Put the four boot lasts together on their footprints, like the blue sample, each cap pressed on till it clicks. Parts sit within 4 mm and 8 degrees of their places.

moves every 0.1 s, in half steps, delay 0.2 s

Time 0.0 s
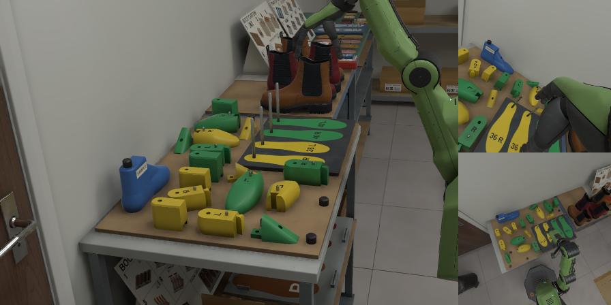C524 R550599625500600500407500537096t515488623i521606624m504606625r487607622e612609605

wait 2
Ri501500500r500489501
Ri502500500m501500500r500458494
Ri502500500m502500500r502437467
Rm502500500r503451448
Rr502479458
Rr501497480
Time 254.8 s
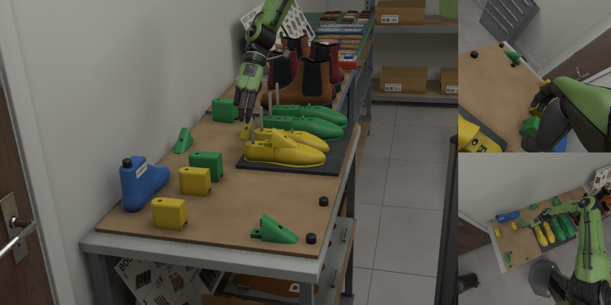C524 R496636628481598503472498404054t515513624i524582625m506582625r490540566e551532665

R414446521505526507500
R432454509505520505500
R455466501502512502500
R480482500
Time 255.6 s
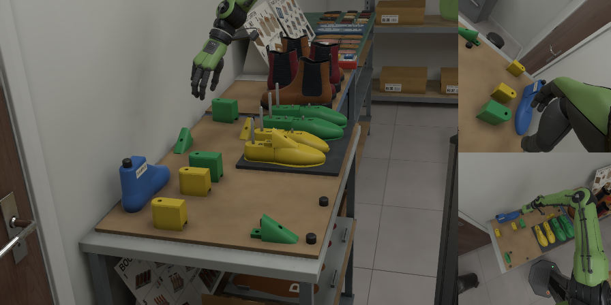C524 R473622633477597513451500413054t515513624i524582625m506582625r490540566e544524659

R502500498 B500500511
B500500529
R501498496 B500500547
R498498492 B500500557
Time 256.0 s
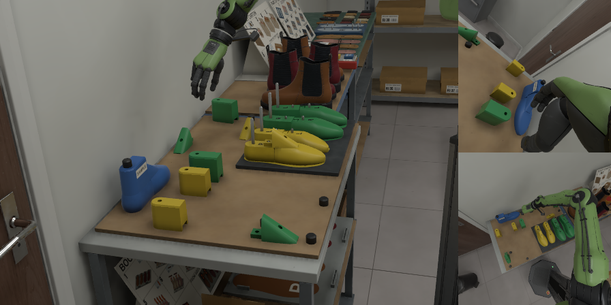C524 R472622630477597512452500412054t514513624i524582625m506582625r490540566e542524656

B500500556
B500500547
B500500530
R501500506
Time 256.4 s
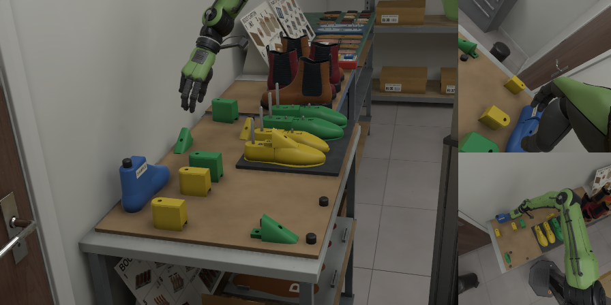C524 R465622602475596509467500406054t514513624i524582625m506582625r490540566e530524639

R502502508
hold
hold
hold
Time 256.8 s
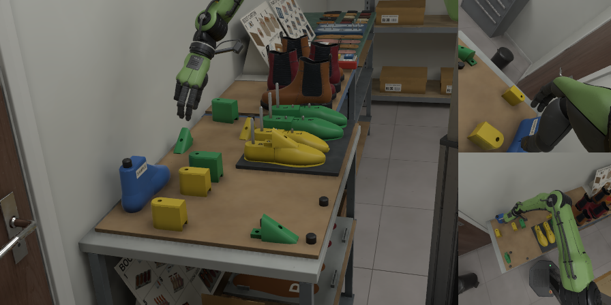C524 R464622596475596508470500405054t514513624i524582625m506582625r490540566e529524637

hold
R500502500
R500508502
R500518500e500518500
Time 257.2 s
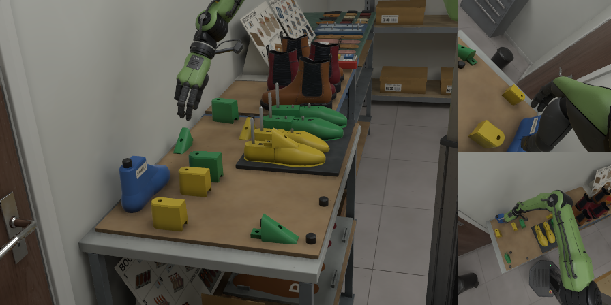C524 R464622596475596508470500405054t514513624i524582625m506582625r490540566e529525637

R500530498e500530500
R500542498e500540500
R500552498e500546502
R500560500e502550502
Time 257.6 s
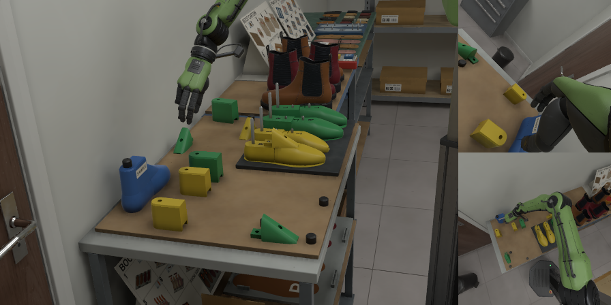C524 R464627597475596508470500405054t514513624i524582625m506582625r490540566e529530637

R498558500e502548502
R496552499e500546500
R495548497e500546500
R495550497e500546500
